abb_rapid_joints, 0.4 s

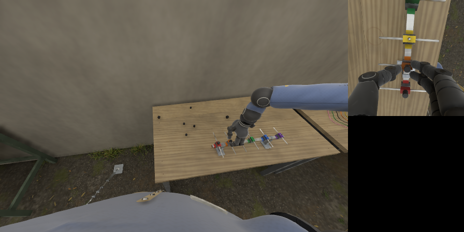R joints 102 54 -124 127 -66 -10 -38, 562 -312 139, 0 0 -100, -95 -30 0, 20, tips 0 -22 176, 15 21 178, -15 21 178. Torso joints 862. Base. Camera 133 4 834, 63 10 -77, 16 -99 -1
MoveAbsJ [101.5,54.0,-124.4,126.9,-65.8,-9.6,-38.3], vmax, fine, tool0;
g_MoveTo 20.1;
Set_thumb [0.0,-22.0,176.4];
Set_index [15.2,20.6,177.6];
Set_middle [-15.2,20.6,178.1];
Set_torso [862.3];
Set_base [0.0,0.0,0.0];

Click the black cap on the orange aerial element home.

MoveAbsJ [102.5,54.7,-124.0,128.3,-66.8,-9.1,-37.6], vmax, fine, tool0;
g_MoveTo 20.7;
Set_thumb [0.0,-22.5,176.6];
Set_index [15.2,21.1,177.8];
Set_middle [-15.2,21.3,178.2];
